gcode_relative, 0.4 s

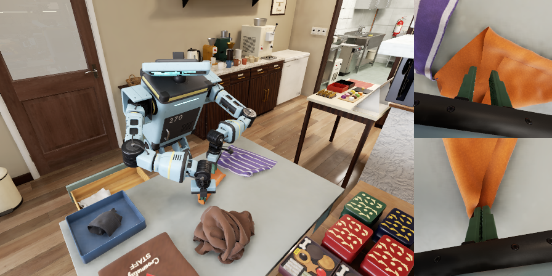R 542 -204 826, -14 12 -98, 62 78 0, 2. L 421 -22 835, 1 -4 -100, 49 -87 4, 23. Base. Camera 1153 -716 1649, -65 56 -51, 66 75 0

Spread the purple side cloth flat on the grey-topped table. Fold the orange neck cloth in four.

T1 G91 G1 X0.0 Y0.0 Z0.0 A0.0 B0.0 C0.0 S3.2
T2 G91 G1 X1.4 Y-3.1 Z-15.5 A-0.1 B-0.3 C1.6 S23.2
